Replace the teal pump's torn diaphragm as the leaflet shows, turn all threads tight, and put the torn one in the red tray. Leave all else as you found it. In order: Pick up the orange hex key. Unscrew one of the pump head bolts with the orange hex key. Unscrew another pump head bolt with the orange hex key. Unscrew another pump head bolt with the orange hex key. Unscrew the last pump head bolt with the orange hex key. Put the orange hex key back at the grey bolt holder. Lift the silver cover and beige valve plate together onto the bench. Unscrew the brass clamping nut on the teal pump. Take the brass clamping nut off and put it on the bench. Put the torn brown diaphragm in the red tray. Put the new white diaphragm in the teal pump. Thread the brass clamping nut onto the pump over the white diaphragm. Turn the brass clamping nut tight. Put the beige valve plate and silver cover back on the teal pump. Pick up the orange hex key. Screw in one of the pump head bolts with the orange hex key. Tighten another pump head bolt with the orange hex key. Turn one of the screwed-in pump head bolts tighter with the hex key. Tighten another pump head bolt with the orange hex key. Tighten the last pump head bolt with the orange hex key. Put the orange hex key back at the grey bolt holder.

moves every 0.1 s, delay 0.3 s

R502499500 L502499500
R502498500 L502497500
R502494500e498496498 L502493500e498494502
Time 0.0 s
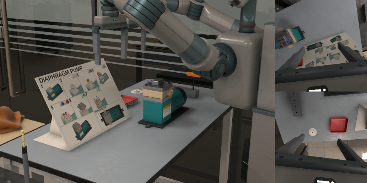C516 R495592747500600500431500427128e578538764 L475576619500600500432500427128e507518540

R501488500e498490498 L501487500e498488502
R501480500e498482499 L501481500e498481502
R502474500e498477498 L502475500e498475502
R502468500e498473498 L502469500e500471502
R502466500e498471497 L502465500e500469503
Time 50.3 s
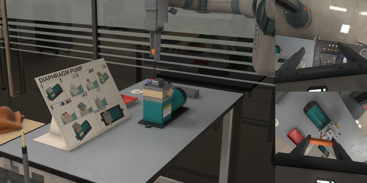C516 R519584669500600500498500400079e582527726 L513523478500600500476500403128e579464424

R501499500500573500500
R501499500500573500500
R502499500500573500500
R501499500500574500500
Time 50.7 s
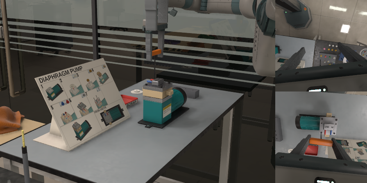C516 R519584669500600500427500432079e581527726 L513523478500600500476500403128e579465425

R501499501500574500500e501499501
R501499501500574501500
R501499500500573501500
R502500500500573501500
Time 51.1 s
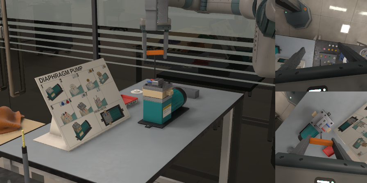C516 R519584669500600500400500507079e581527726 L513523477500600500476500403128e579465425

R502500500499573500500
R502499500499573500500e500498500
R501499500499574500500
R501499500500574500500
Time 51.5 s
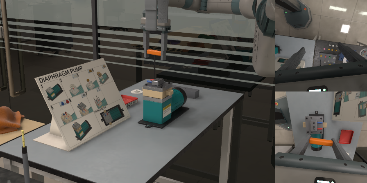C516 R519584669500600500436500577079e582527726 L513523478500600500476500403128e579465425

R501499500500574500500
R501499500500573500500
R501499500500573500500
R502499500500573500500e498498499
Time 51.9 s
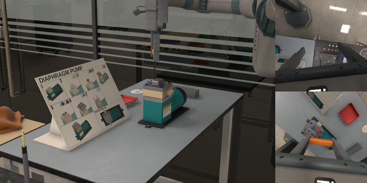C516 R519584669500600500512500599079e582527726 L513523478500600500476500403128e579465425

R502499500500573500500
R502499500500573500500
R501499500500570500500
R501499501500551500500
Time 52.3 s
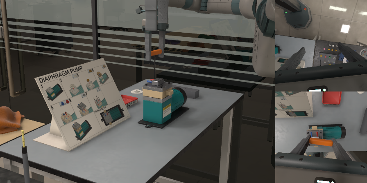C516 R519584669500600500580500560079e582527726 L513523478500600500476500403128e579465425

R501499501500530500500
hold
hold
hold
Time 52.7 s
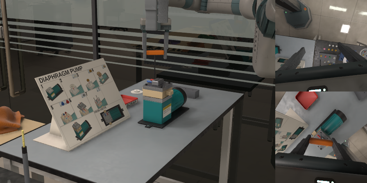C516 R519584669500600500600500503079e582527726 L513523478500600500476500403128e579465425

hold
R501501499
R500502498
R500505498
R501507499
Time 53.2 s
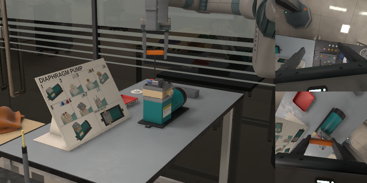C516 R519584669500600500600500499079e582527726 L513523478500600500476500403128e579465425

hold
hold
hold
R501500500500477500500
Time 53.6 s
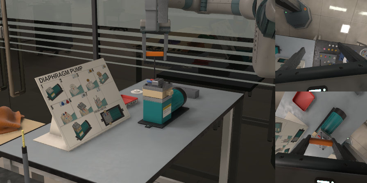C516 R519586668500600500600500499079e581528726 L513523478500600500476500403128e579465425

R501500500500455500500e500498500
R501500500500436500500
R501500500500429500500
R501500500500426500500
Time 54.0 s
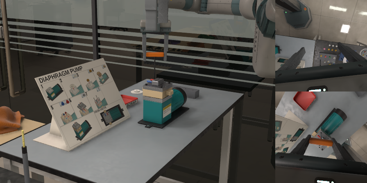C516 R519586668500600500598500517079e581528726 L513523477500600500476500403128e579465425

R501500500500426500500
R501500500500426500500e498499499
R501500500500426500500
R501500500500425500500
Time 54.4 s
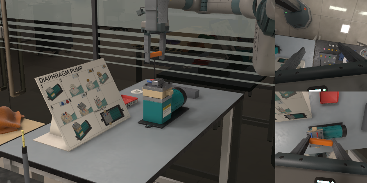C516 R519586668500600501557500582079e582528726 L513523477500600500476500403128e579464425

R501500500500425500500
R501500500500425500500e500499500
R501500500500426500500
R501500500500426500500
